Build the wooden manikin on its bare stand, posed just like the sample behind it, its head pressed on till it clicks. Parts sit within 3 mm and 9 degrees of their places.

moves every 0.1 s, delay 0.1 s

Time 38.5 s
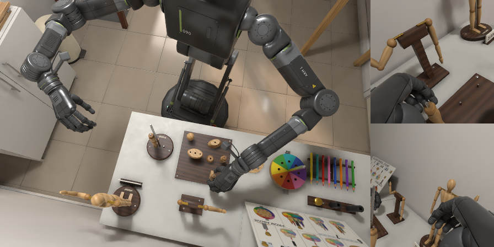C571 R421681315553582481527462412050t515514625i521579626m504580625r488580622l473582609e389673419 L530742273470594517552500586033t515477625i521429625m504429625r487428622l473427610e620686331

hold
Lt500497500i500503500m500503500r500503500l500502500
Lt500492500i500508500m500508500r500509500l500508500
Lt500498500i500501500m500501500r500506500l500506500
Lt501494498i500503499m500502499r500506500l500506500
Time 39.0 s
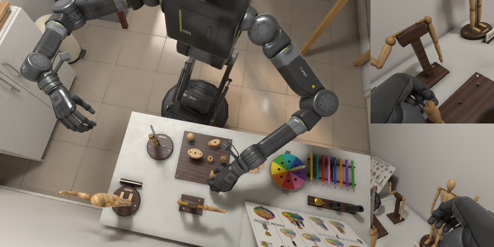C571 R421681315553582481527462412050t515514625i521579626m504580625r488580622l473582609e389673419 L530743273471594517551501586024t515473625i521434625m504433625r487434622l472431610e620686331

Lt500497500i500504500m500504500r500503500
Lt500496500i500504500m500505500r500503500l500503500
Li500503501r500502500
Lt500501500i500501500m500501500
Lt500496499i500503499m500501500
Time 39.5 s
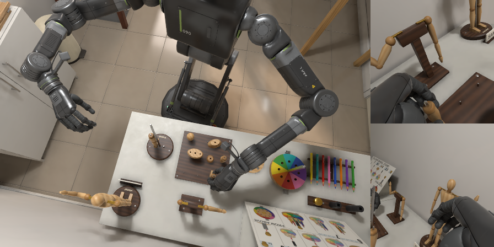C571 R421681315553582481527462412050t515514625i521579626m504580625r488580622l473582609e389673419 L530743273471594517551501586017t515469624i521437625m504437625r487438622l472436610e620686331

Lt500495499
Li500503499m500502499r500504500l500504500
Ll500505500
L500498501r500504500
L500495501
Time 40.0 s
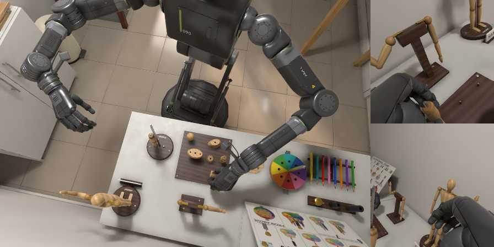C571 R421681315553582481527462412050t515514625i521579626m504580625r488580622l473582609e389673419 L530743273471594517551501586015t515468624i521438625m504438625r487442622l472440610e620686331

L500491501t501496499
L501489501
L501489501
hold
L500496501
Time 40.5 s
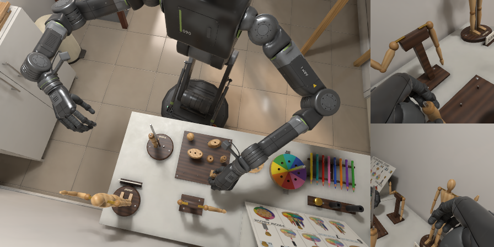C571 R421681315553582481527462412050t515514625i521579626m504580625r488580622l473582609e389673419 L530739273471594517551501586015t515468624i521438625m504438625r487443622l472441610e621685331

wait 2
L496493502
L489487505
L472486509500500499500
L456490514
L445493518
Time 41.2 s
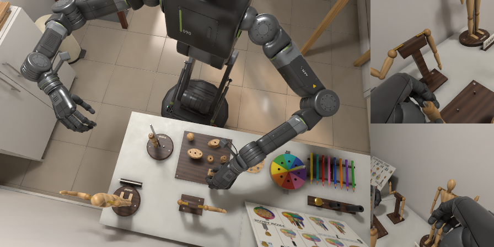C571 R421681315553582481527462412050t515514625i521579626m504580625r488580622l473582609e389673419 L526736274471594517551500586015t515468624i521438625m504438625r487443622l472441610e619685330

L442494519500500499500
L442494521e457514481
L444493524
L449493532499500499500
L455493540
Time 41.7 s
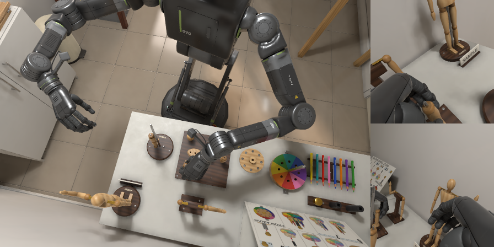C571 R421682315554582481527462412050t515514625i521579626m504580625r488580622l473582609e389673419 L499733284472594518551499586015t515468624i521438625m504438625r487443622l472441610e600693321

L464493548
L472494550
L478498544500500500500t499496499i500503500
L482503531e480508500
L487508516
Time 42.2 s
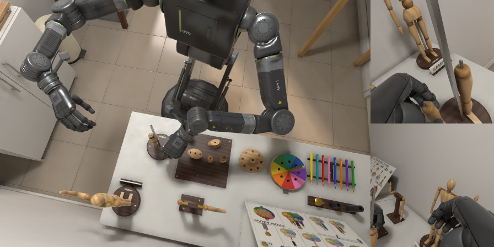C571 R421681315554582481527462412050t515514625i521579626m504580625r488580622l473582609e389673419 L481731305473595517551500586015t515468624i521438625m504438625r487443622l472441610e586700320

L492510505
L498507499t501495499i499504499m500502500r500501500l500501500
Lt501496499i499503499
L501499501
L501499501
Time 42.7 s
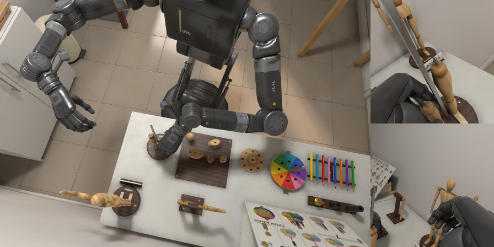C571 R421681315554582481527462412050t515514625i521579626m504580625r488580622l473582609e389673419 L477734308473595517551499586014t515468624i521439626m504438625r487444622l472442610e582702320

hold
hold
hold
L502499500
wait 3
L500501499
L499503497
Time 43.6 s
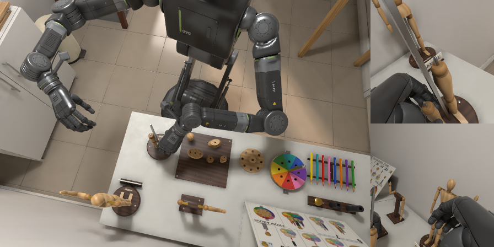C571 R421681315554582481527462412050t515514625i521579626m504580625r488580622l473582609e389673419 L477734308473595517551499586015t515468624i521439626m504438625r487444622l472442610e582702320

L499504498
L500503499
L501502501
L501502501
L501502501
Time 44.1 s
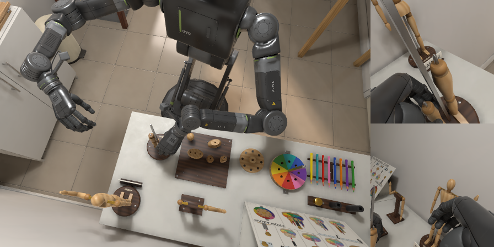C571 R421681315554582481527462412050t515514625i521579626m504580625r488580622l473582609e389673419 L477736307473595517551499586015t515468624i521439626m504438625r487444622l472442610e582702320

L501503500
L501503500
L501502500t500495499
hold
hold
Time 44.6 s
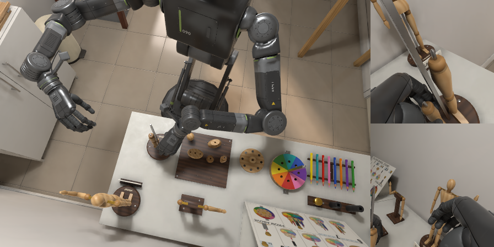C571 R421681315554582481527462412050t515514625i521579626m504580625r488580622l473582609e389673419 L477738307473595517551499586015t515468624i521439626m504438625r487444622l472442610e582703321

Li500504499
hold
hold
L501501502498499499500
L501502503497498499500
L500505503497498499500
